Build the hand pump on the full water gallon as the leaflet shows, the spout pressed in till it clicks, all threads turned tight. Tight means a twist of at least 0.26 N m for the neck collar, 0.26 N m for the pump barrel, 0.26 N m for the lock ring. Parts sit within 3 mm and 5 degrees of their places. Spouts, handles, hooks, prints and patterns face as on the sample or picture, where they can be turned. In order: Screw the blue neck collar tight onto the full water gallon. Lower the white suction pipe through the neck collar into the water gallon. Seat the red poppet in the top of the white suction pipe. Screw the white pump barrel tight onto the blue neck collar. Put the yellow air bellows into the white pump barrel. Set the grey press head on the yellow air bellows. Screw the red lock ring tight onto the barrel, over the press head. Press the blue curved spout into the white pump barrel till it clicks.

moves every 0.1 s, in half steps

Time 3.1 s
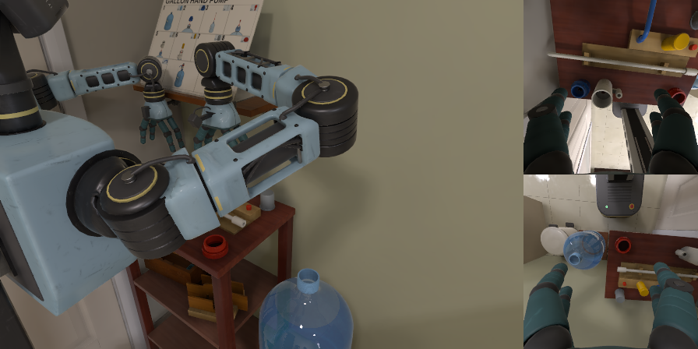C528 R477579426500600500416500554112t519434631i519566631m481566631r481434631e523536366 L422595491500600500584500446112t519566631i519434631m481434631r481566631e350550465

R500500498 L500498498
E501490
E502465
E504436
R499498496 E506417
E506419
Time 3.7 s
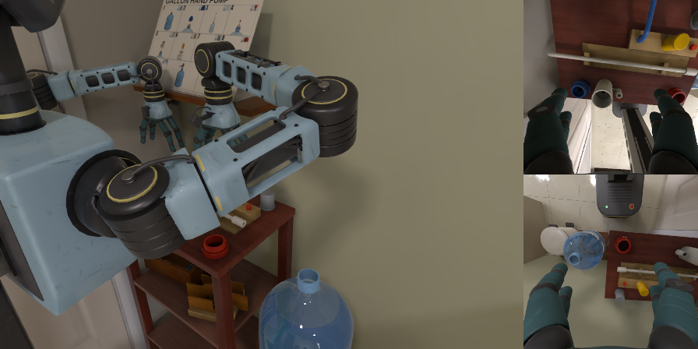C528 R477579426500600500416500554112t519434631i519566631m481566631r481434631e523536366 L422595491500600500584500446112t519566631i519434631m481434631r481566631e350550465

E504442
hold
hold
hold
hold
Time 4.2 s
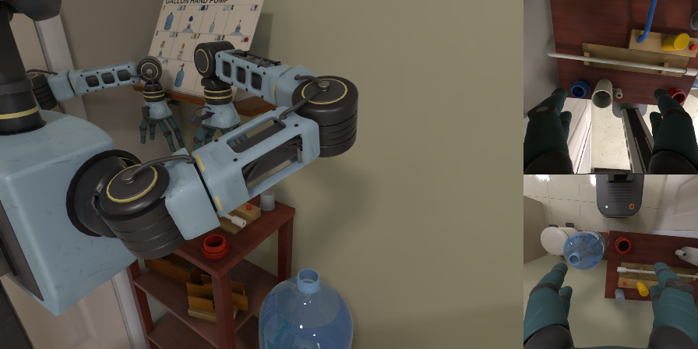C528 R477579426500600500416500554112t519434631i519566631m481566631r481434631e523536366 L422595491500600500584500446112t519566631i519434631m481434631r481566631e350550465

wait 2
R509510504504490499500 L511506475
R519524510508478498500 L523514454
R529538518512468497500 L534522431
R536546523516460497500 L539524420
R539548526518456496500 L543526415
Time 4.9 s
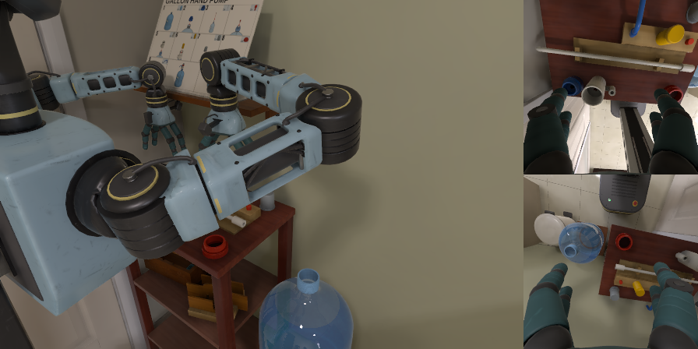C528 R481584429500600505409498541112t519434631i519566631m481566631r481434631e525539364 L426598483500600500584500446112t519566631i519434631m481434631r481566631e352551466

R539550526518454496500 L542526413
R539550526518454496500 L542528413
R539552526518454498500 L542528413
R539552526518454500500 L542528413
R538554524518454500500 L542526413
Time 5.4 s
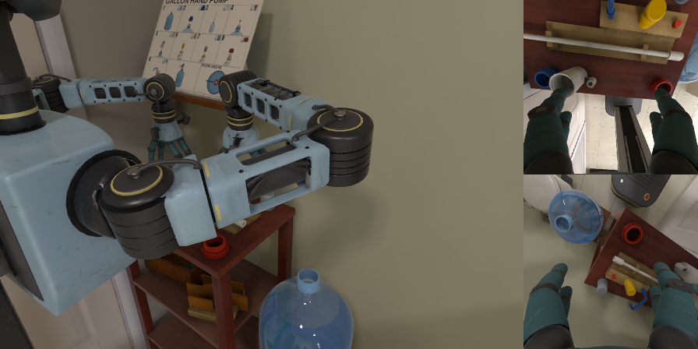C528 R489595435498599516401497510112t519434631i519566631m481566631r481434631e528546360 L435603466500600500584500446112t519566631i519434631m481434631r481566631e358553467

R536554525518454500500e513532475 L542526413
R534556523517454502500e510530479 L541528415
R531556522517454502500 L538526420
R530558522517454504500 L532522431
R529560520517454504500 L520514452
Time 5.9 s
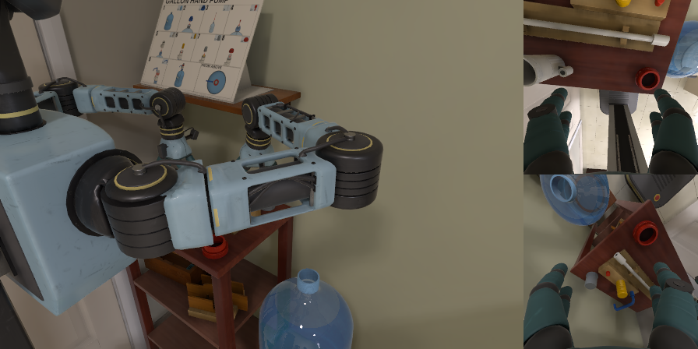C528 R495606440490596526403496477112t519434631i519566631m481566631r481434631e530553355 L443609450499600500584501446112t519566631i519434631m481434631r481566631e368555467

R527562521517454504500
R525562519517454504500
R522562518517454504500
R522564518518454506500
R522566516518456506500
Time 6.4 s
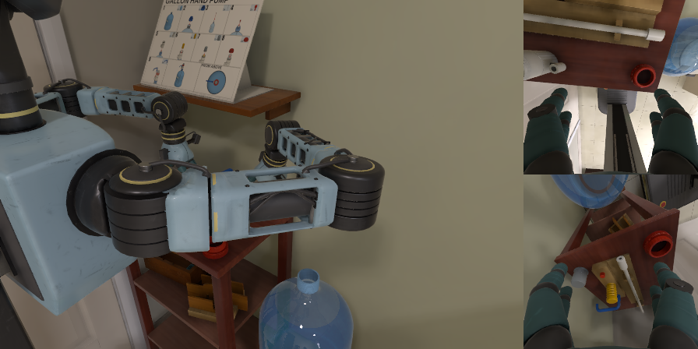C528 R500618445476592531415496447112t519434631i519566631m481566631r481434631e531561353 L444610447500600500584500446112t519566631i519434631m481434631r481566631e370555467

R520568516516456509500
R520568516516454509500
R518566516516454509500
R518566516514454509500
R516558515512460510500e479536535
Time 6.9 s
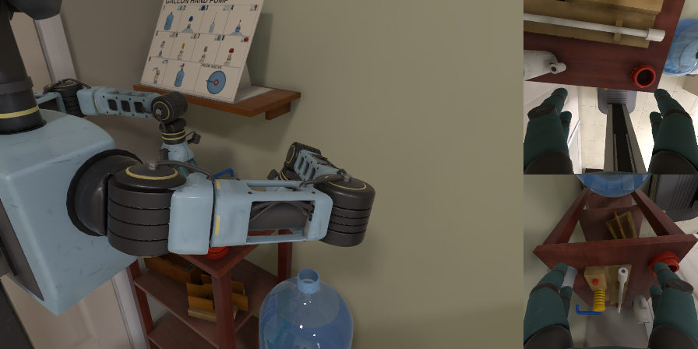C528 R505632448461587530436498423112t519434631i519566631m481566631r481434631e529570356 L444610447500600500584500446112t519566631i519434631m481434631r481566631e370555467

R513548511510466508500
R508530507
L500498498
R500504500502496500500
hold
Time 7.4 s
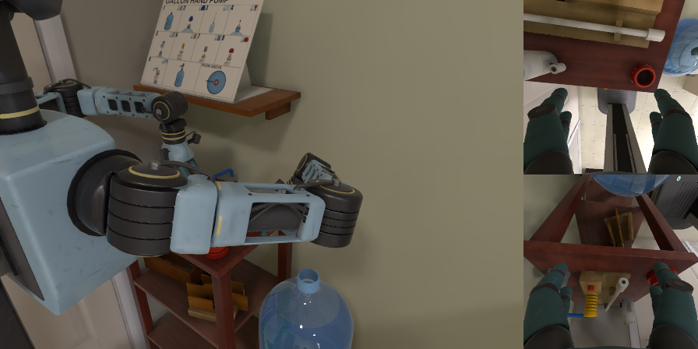C528 R506639450453584528449499414112t519434631i519566631m481566631r481434631e526574360 L444610447500600500584500446112t519566631i519434631m481434631r481566631e370555467

hold
hold
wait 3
R497496497 L495498497
hold
hold
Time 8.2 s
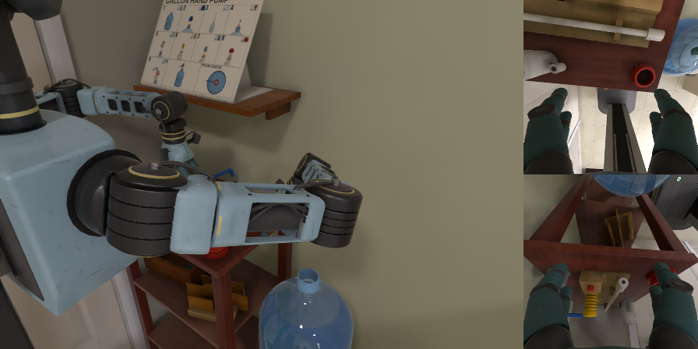C528 R506638450453584527449500414112t519434631i519566631m481566631r481434631e526574360 L444610447500600500584500446112t519566631i519434631m481434631r481566631e370555467

hold
hold
B500498496
B499492485
B499482470
B498473454
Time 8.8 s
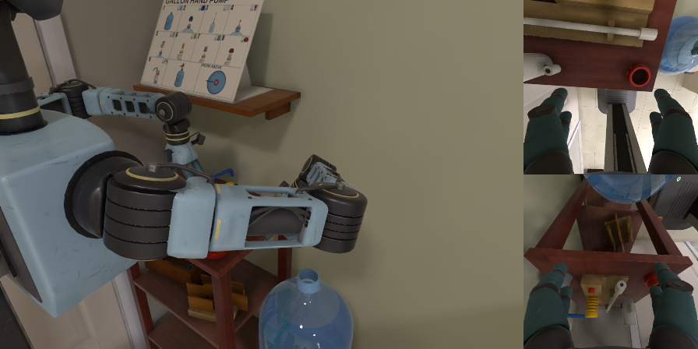C528 R511638444455584529446500416112t519434631i519566631m481566631r481434631e529574353 L449610444500600500582499443112t519566631i519434631m481434631r481566631e377555467

B497466441
B495461432
B495458427
B495458427
B496461430
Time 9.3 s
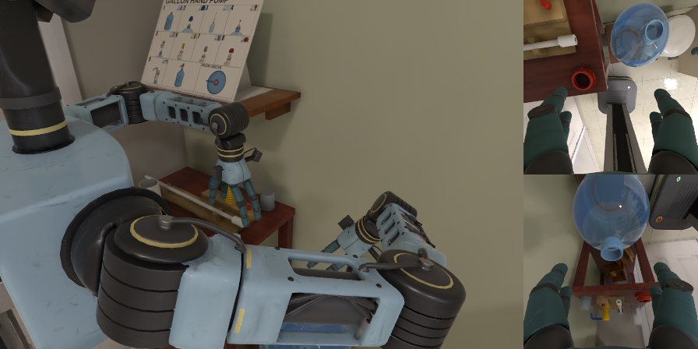C528 R546638402462584539427500431112t519434631i519566631m481566631r481434631e541574310 L486610417500600500566500425112t519566631i519434631m481434631r481566631e420555457

B496465438
L497500502 B497471449
B498479464
B499489480
hold
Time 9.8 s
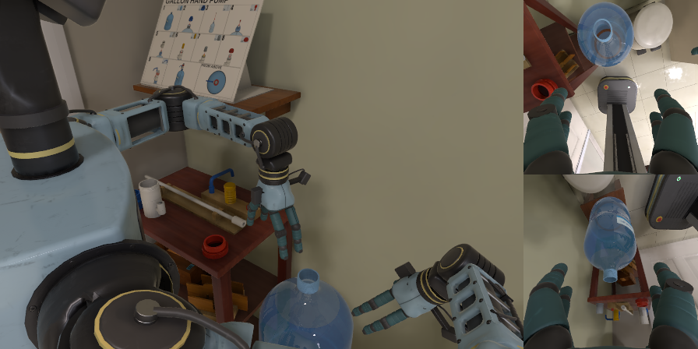C528 R563638370469584545417500444112t519434631i519566631m481566631r481434631e542574280 L506609394500600500553501415112t519566631i519434631m481434631r481566631e447555444

hold
hold
hold
hold
hold
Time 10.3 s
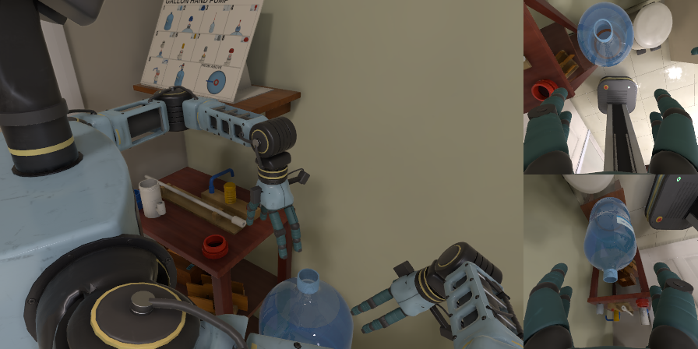C528 R562638370469584545417500444112t519434631i519566631m481566631r481434631e542574280 L505610394500600500553500415112t519566631i519434631m481434631r481566631e447555444

hold
hold
hold
L498500494497498500500
L500502480489492499500
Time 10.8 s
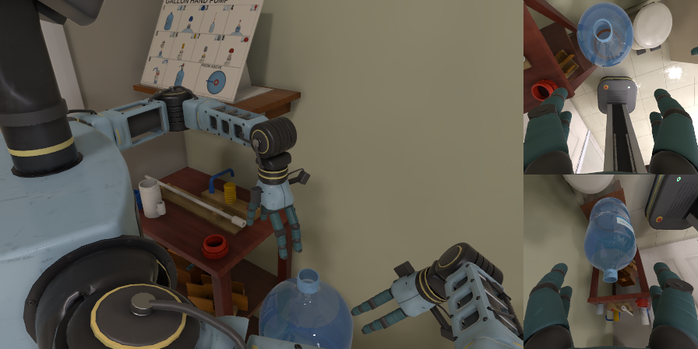C528 R562638370469584545417500444112t519434631i519566631m481566631r481434631e542574280 L505610394500600500553500415112t519566631i519434631m481434631r481566631e447555444

L499506460473482498500
L499506437458472498500e489522506
Re501502504 L501502413442458500500e482532506
L505490392424444504500e477538510
L514470378407428511500e472548509
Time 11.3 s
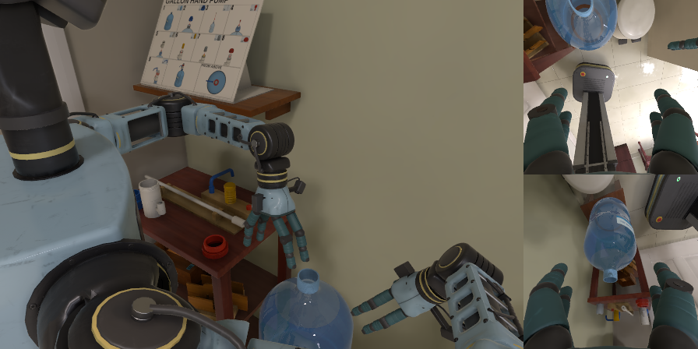C528 R563638370469584545417500444112t519434631i519566631m481566631r481434631e542574280 L506610381503596472569477431112t519566631i519434631m481434631r481566631e445560445

L523446373392414521500e465558510
L537416385376400533500e456564509
L554390410363390549500e445570510
L574370452351380563500e439570507
L595364507340376577500e432570505
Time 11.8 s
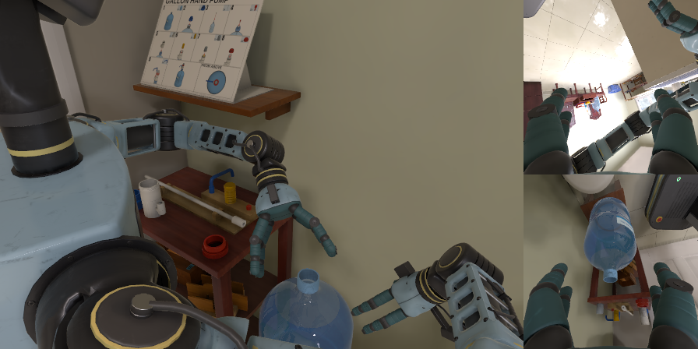C528 R563638370469584545417500444112t519434631i519566631m481566631r481434631e542574280 L515593358526550417596475516112t519566631i519434631m481434631r481566631e437571447

L609374575328372589500e427566501
L616404638316372599500e422568498
L610454686305374602500
L596524701296378606500
L575612677289384614500
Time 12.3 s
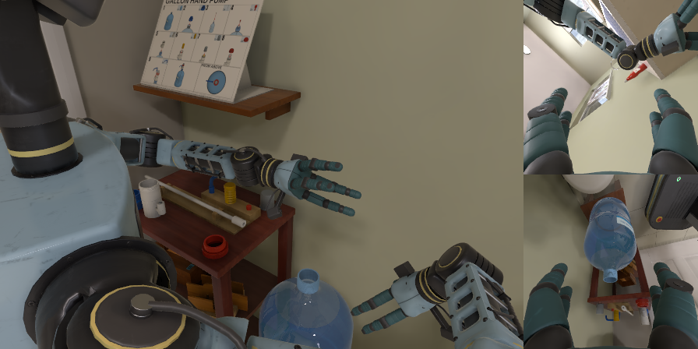C528 R562638370469584545417500444112t519434631i519566631m481566631r481434631e542574280 L538575382584491447537582544112t519566631i519434631m481434631r481566631e424583447

L541704628291388625500e484624424
L491764583303392634500e484618418
L431766564327398636500
L377718570359402631500e466530479
L340646582390408619500e461482518
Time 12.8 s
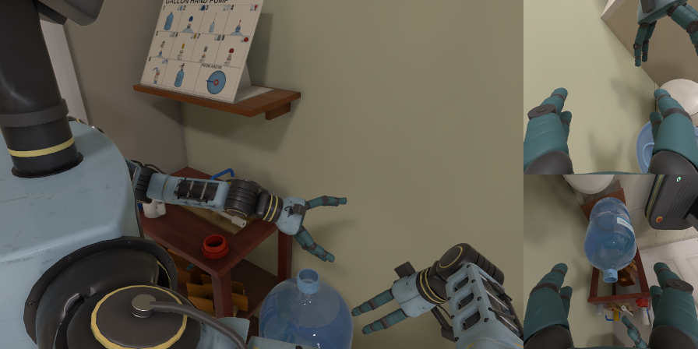C528 R563638370469584545417500444112t519434631i519566631m481566631r481434631e542574280 L537619405589546502471560425112t519566631i519434631m481434631r481566631e418602435

L320582588418416610500e459450542
L312536578439424601500e460436549
L313504563456432593500e462434545
L322484545467442584500e466438537
L337470531477450574500e471444531
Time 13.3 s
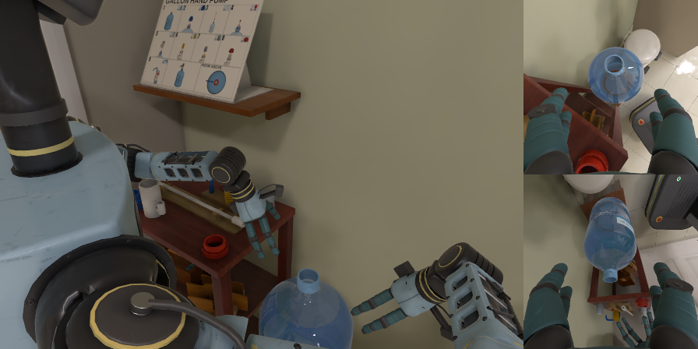C528 R562638370469584545417500444112t519434631i519566631m481566631r481434631e542574280 L501630420537593504497506400112t519566631i519434631m481434631r481566631e409590444

L356464521484460564500e473452524
L381464514491470553500e481460518
L408468509494478541500
L438476505497486528500
L464486503
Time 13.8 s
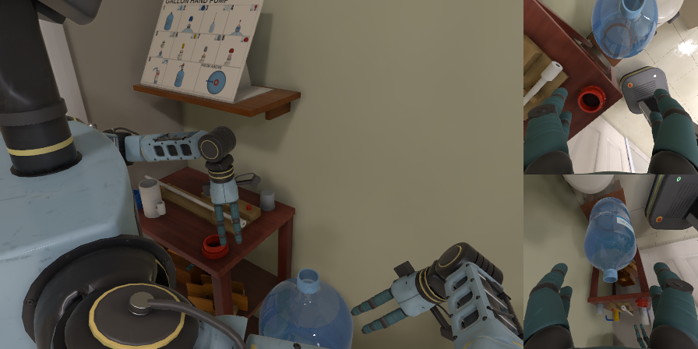C528 R562638370469584545417500444112t519434631i519566631m481566631r481434631e542574281 L477624423504600501517500402112t519566631i519434631m481434631r481566631e404582447

hold
hold
L497498500500500503500
hold
hold
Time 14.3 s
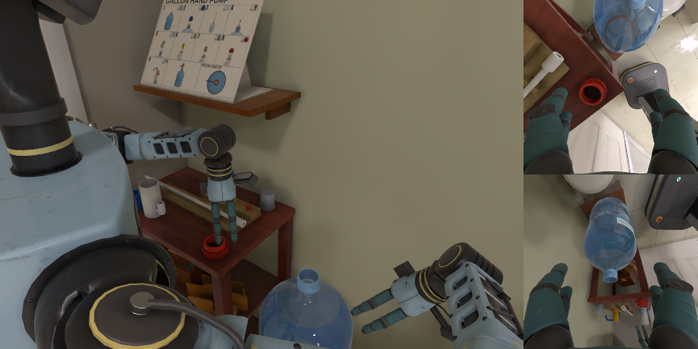C528 R562638370469584545417500444112t519434631i519566631m481566631r481434631e542574281 L475623423500600500519500402112t519566631i519434631m481434631r481566631e404582447

L480492516500492500500t500490500i500510500m500510500r500490500
L460484536501480502500t500488500i500512500m500512500r500488500
L431472567502466503500t500489500i500511500m500511500r500489500
L411464587501456504500t500489500i500511500m500511500r500489500
L396458601502450506500t500497501i500505501m500505501r500495501
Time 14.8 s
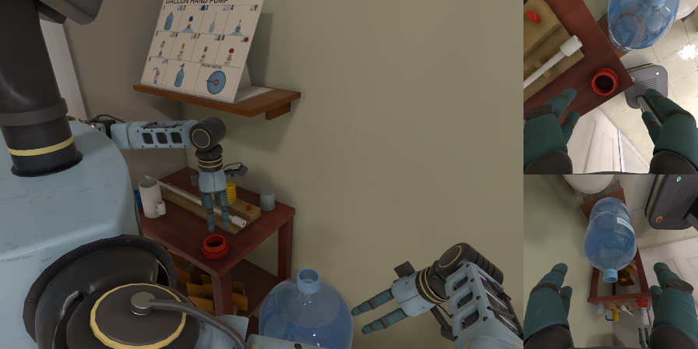C528 R562638370469584545417500444112t519434631i519566631m481566631r481434631e542574280 L467620432499600500533501406089t519552631i519447631m481447631r481553631e393571448

L391454608502446506500t500485500i500524500m500523500r500476500
L390452609502446506500t500497499i500503499m500503499r500497499e415320450
L388450610502444506500i500500499m500500499r500500499
L388450610501444504500m500494499
L387450612501444504500
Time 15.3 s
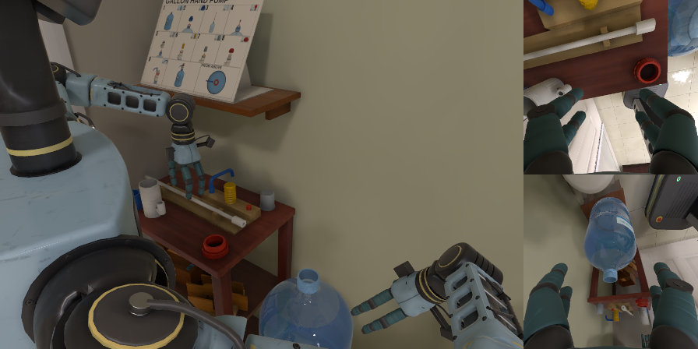C528 R562638370469584545417500444112t519434631i519566631m481566631r481434631e542574281 L445611454495600499565503424075t519546631i519455631m481455631r481545631e375538439

L387452612501444507500
L385454610501444507500
L385458610501442507500
L383464607499440506500
L379486602500430503500
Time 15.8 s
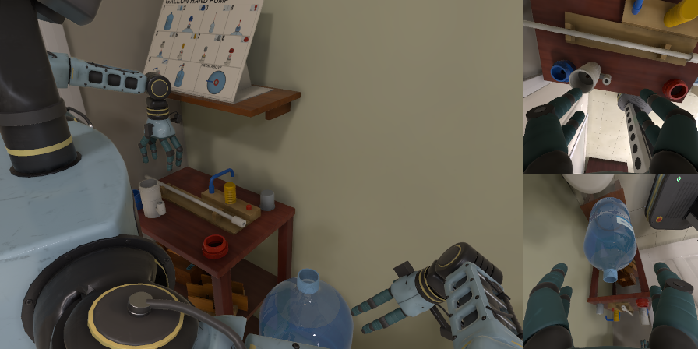C528 R562638370469584545417500444112t519434631i519566631m481566631r481434631e542574281 L423602476493600496589504455076t519547631i519454631m481454631r481546631e370528430

L375514593501418502500
L375552575504408499500
L382582557506402498500
L388606539510398497500
L400618528512400499500
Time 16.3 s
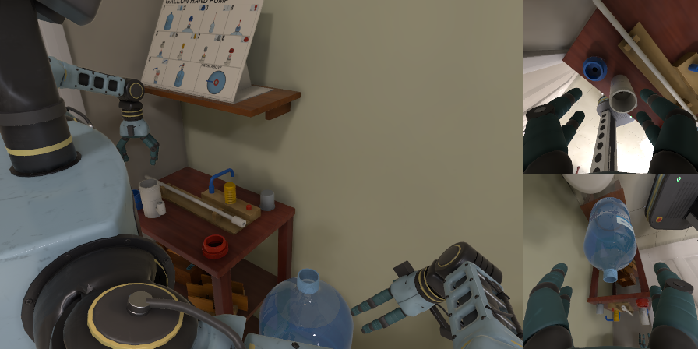C528 R562638370469584545417500444112t519434631i519566631m481566631r481434631e542574281 L399612492498600494599502516076t519547631i519454631m481454631r481546631e369529430

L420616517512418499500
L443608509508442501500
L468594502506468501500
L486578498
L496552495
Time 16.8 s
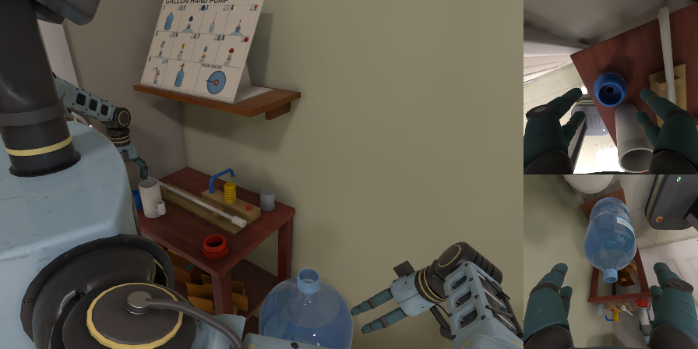C528 R562638370469584545417500444112t519434631i519566631m481566631r481434631e542574281 L388632495501600499585500553076t519547631i519454631m481454631r481546631e370535434

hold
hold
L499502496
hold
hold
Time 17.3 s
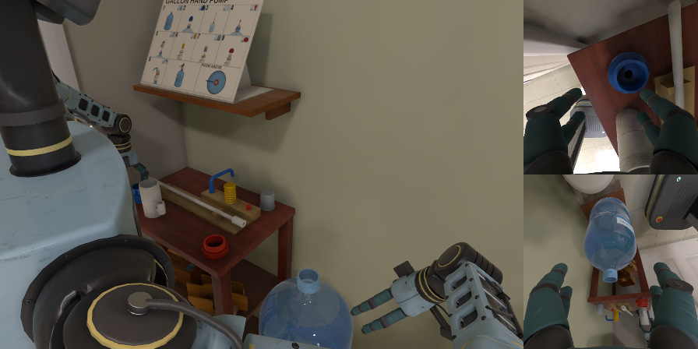C528 R562638370469584545417500444112t519434631i519566631m481566631r481434631e542574281 L388636495500600500585500553076t519547631i519454631m481454631r481546631e370537435

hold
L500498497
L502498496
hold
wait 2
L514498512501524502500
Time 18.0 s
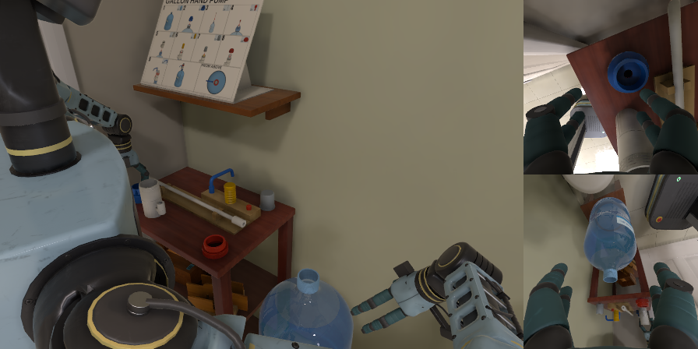C528 R562638370469584545417500444112t519434631i519566631m481566631r481434631e542574281 L388636495500600500585500553076t519547631i519454631m481454631r481546631e370537435

L529498528504554502500
L546498545506586501500
L554498557508606501500
L559498563509618498500
L556498562509622498500
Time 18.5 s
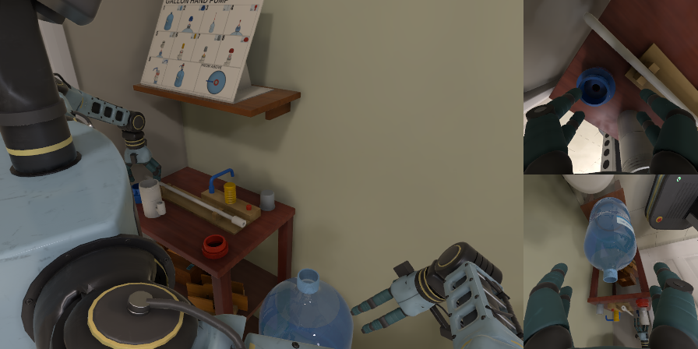C528 R562638370469584545417500444112t519434631i519566631m481566631r481434631e542574281 L398636505501600503600499493076t519547631i519454631m481454631r481546631e373543439

L543496552506624498500
L528498539506624498500
L503498520503626500500
L480498503500626503500
L455496485497624505500
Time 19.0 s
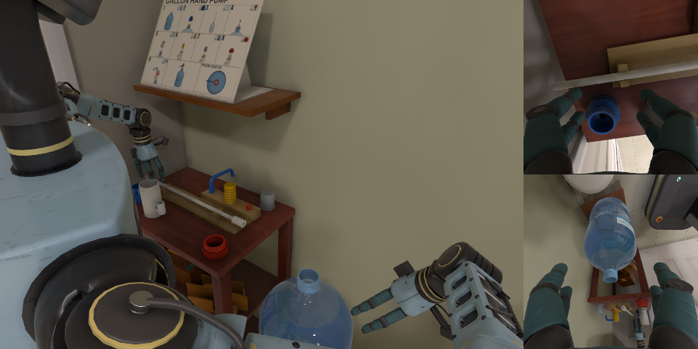C528 R562638370469584545417500444112t519434631i519566631m481566631r481434631e542574281 L401636511504600503560500420076t519547631i519454631m481454631r481546631e376550442

L441496473496622508500
L437498468496608508500
L444498470499588508500
L463498478499556506500
L480498488500530503500
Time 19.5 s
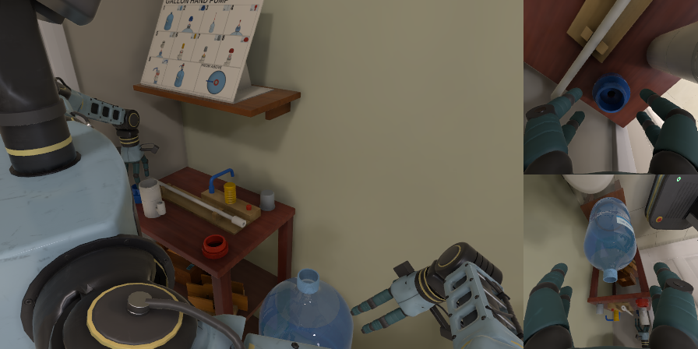C528 R562638370469584545417500444112t519434631i519566631m481566631r481434631e542574281 L390636506500600500501500400076t519547631i519454631m481454631r481546631e373546440

hold
hold
L500498497
hold
L500508497
L502526499
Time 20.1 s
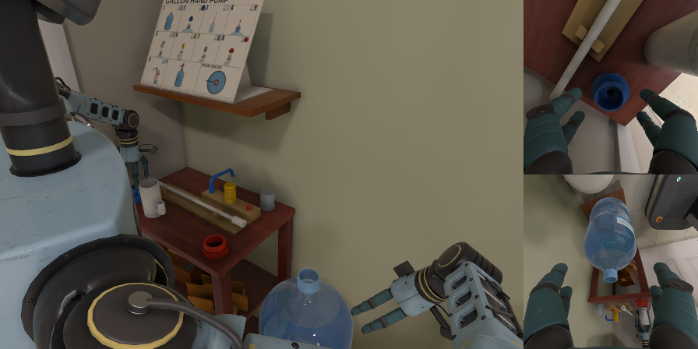C528 R562638370469584545417500444112t519434631i519566631m481566631r481434631e542574281 L390637506500600500498500400076t519547631i519454631m481454631r481546631e373546440

L502544499
L502556499
L502556499
L500552497
L499540496t500494501i500504500m500505500r500496500
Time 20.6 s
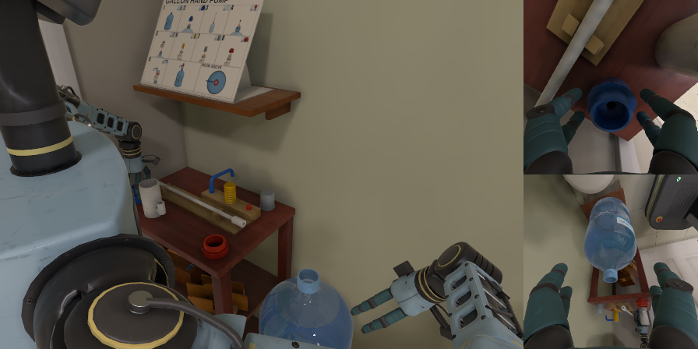C528 R562638370469584545417500444112t519434631i519566631m481566631r481434631e542574281 L390647506500600499498499400076t519546631i519454631m481454631r481546631e376552442

hold
Lt500495500i500504500m500505500r500496500
Lt500496500i500504500m500505500r500496500
Lt500496500i500504500m500505500r500496500
Lt500495500i500504500m500505500r500496500
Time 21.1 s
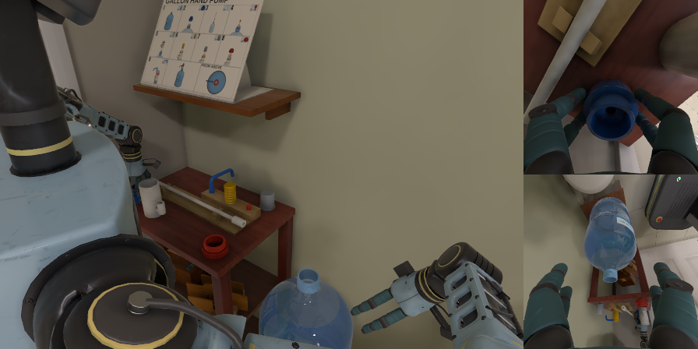C528 R562638370469584545417500444112t519434631i519566631m481566631r481434631e542574281 L390649506500600500498500400062t519538631i519460631m481461631r481540631e377553443

Lt500495500i500505500m500505500r500495500
Lt500501500m500500499
Lt500501500i500505500r500500499
Lt500495499i500507499m500508499r500493499
Lt500485497i500520496m500522497r500479496
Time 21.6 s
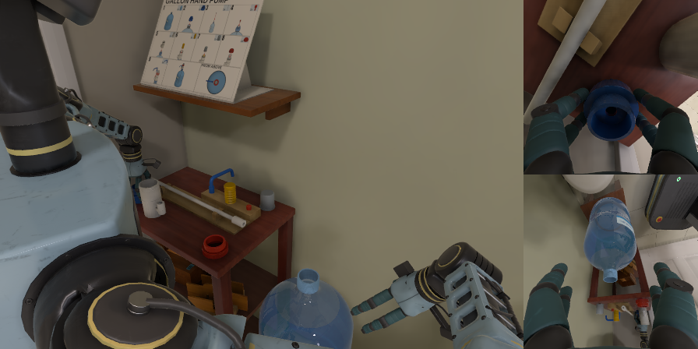C528 R562638370469584545417500444112t519434631i519566631m481566631r481434631e542574281 L390649506500600500498500400057t519537631i519463631m481463631r481538631e377553443

Lt500477495i500532492m500533493r500467492
L499484498t500477495i500534490m500534491r500465491
L499458498
L500426497
L500398497m500534490
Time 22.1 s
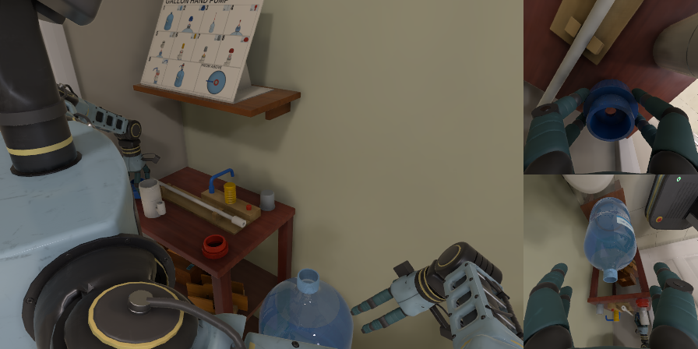C528 R562638370469584545417500444112t519434631i519566631m481566631r481434631e542574281 L390643506500600500498500400053t519534630i519465631m481464631r481537631e375550442

L502382496
L503376495
L520384484500496497500
L547400463499490496500
L580426440499484493500e478462469
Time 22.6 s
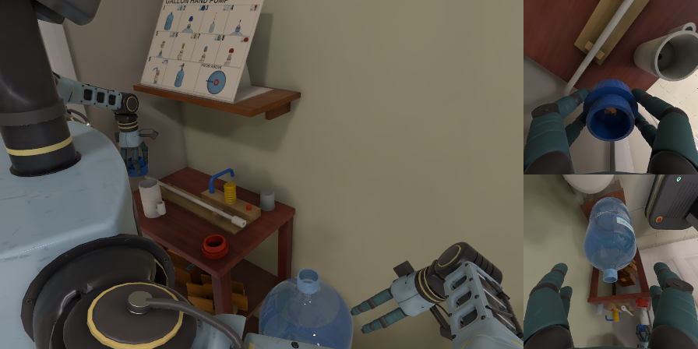C528 R562638370469584545417500444112t519434631i519566631m481566631r481434631e542574281 L394621503501600500501500400053t519534630i519465631m481464631r481537631e370540436

L608452421498480491500
L625472410500476490500
L633484404499474488500
L638490400499474488500
L638492400499474488500
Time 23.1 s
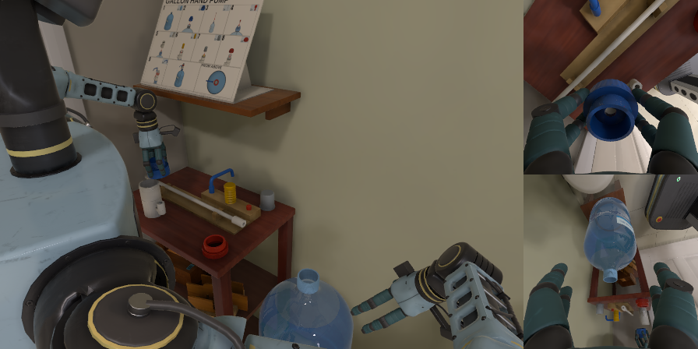C528 R562638370469584545417500444112t519434631i519566631m481566631r481434631e542574281 L419615486506600501517500401053t519534630i519465631m481464631r481537631e368534431

L639494399499474488500
L639498399500474490500
L639502399500474490500
L639510399501474492500
L639516402499474493500
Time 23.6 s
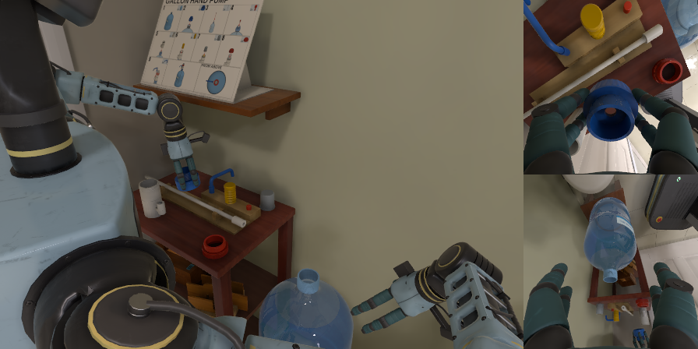C528 R562638370469584545417500444112t519434631i519566631m481566631r481434631e542574281 L447616467511599504534500406053t519534630i519465631m481464631r481537631e372537436

L640524403499476496500
L639530404500476497500
L637538408499476498500e606672554
L635544410500476500500e627672535
L633550411498476501500
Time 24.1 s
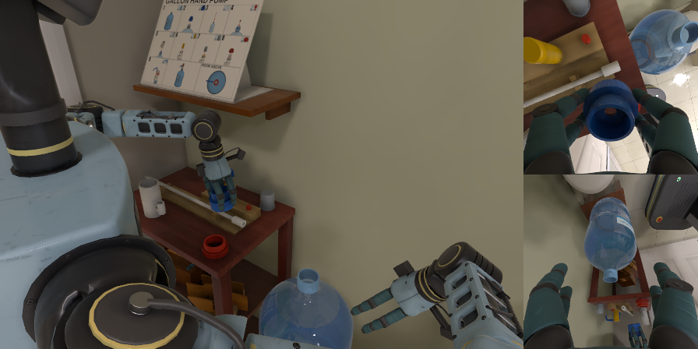C528 R562638370470584545417500444112t519434631i519566631m481566631r481434631e542574281 L474623449510599504549499413053t519534630i519465631m481464631r481537631e389565448

L635556410498478504500
L633562411497478505500
L632566412498480507500
L630568413498480507500
L629568415498480507500
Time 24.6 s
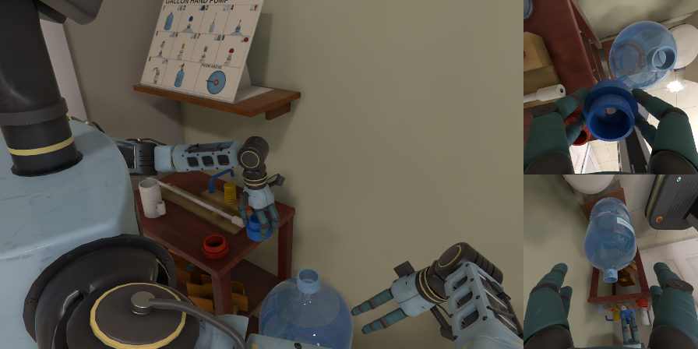C528 R562638370470584545417500444112t519434631i519566631m481566631r481434631e542574280 L501636433505600503562500422053t519534630i519465631m481464631r481537631e420589444

L629568415495480507500e645540435
L627568416495480507500
L624568418497480505500
L605568430497484502500
L571566452498488501500
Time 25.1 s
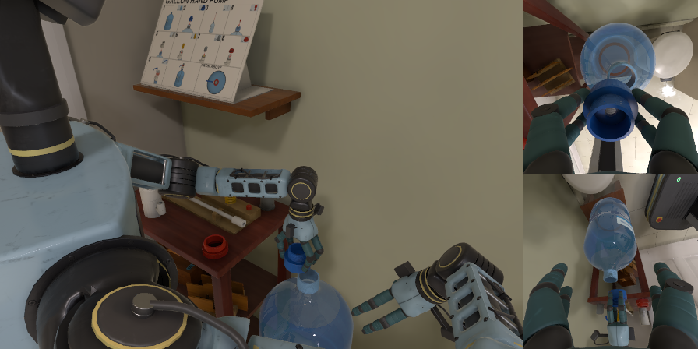C528 R563638370469584545417500444112t519434631i519566631m481566631r481434631e542574280 L525649417499600500572501431053t519534630i519465631m481464631r481537631e448595429

L536554474
L511534491
hold
L498506501
hold
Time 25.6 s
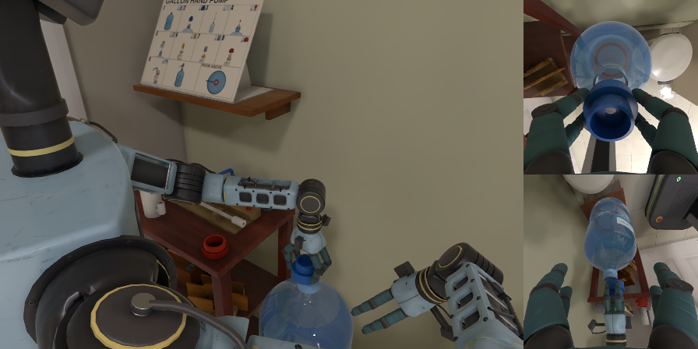C528 R562638370469584545417500444112t519434631i519566631m481566631r481434631e542574280 L528655415499600500573500432053t519534630i519465631m481464631r481537631e452596424

hold
hold
L498502504500500497500
L501502507502500496500
L503504510502500493500
L504506512504500492500
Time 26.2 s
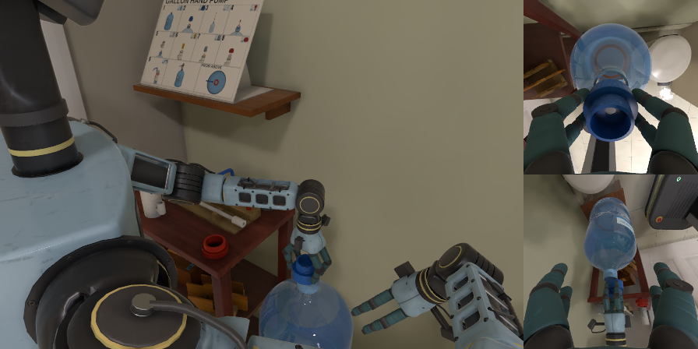C528 R563638370469584545417500444112t519434631i519566631m481566631r481434631e542574280 L529655416501600501573500432053t519534630i519465631m481464631r481537631e452596424

L504506512504500492500
L502508509507500492500
L499510506507500489500
L497512502507500487500
L496514501507500487500
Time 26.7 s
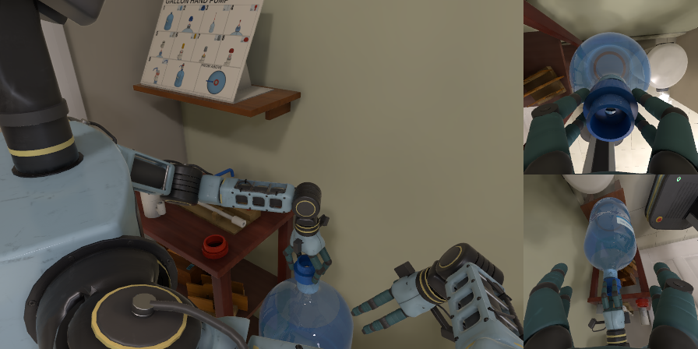C528 R563638370469584545417500444112t519434631i519566631m481566631r481434631e542574280 L530658417507600505573498432053t519534630i519465631m481464631r481537631e450597425

L501510502
L504506505
L507504505498500504500
L505504503493500511500
L505506503491500517500t499479496i501533491m501534490r501466491
